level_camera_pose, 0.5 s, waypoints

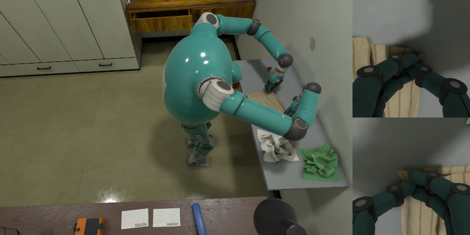R 610 996 613, -1 100 0, -94 -1 -35, 0, tips 0 -4 141, 12 7 144, -12 6 144. L 544 994 807, 0 100 -2, 94 0 35, 0, tips 0 2 144, 12 -1 145, -12 0 146. Base. Camera 1840, -4 85 53, 100 5 0
R653749403499600500406499465000t500500500i500500500m500500500 L636748452500600498594500535000t500500500i500500500m500500500 B500500500

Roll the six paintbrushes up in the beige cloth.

R653750403499600500406499465000t500512495i500489496m500490496 L636749452500600498593501537000t500482489i500514492m500516491 B499500500
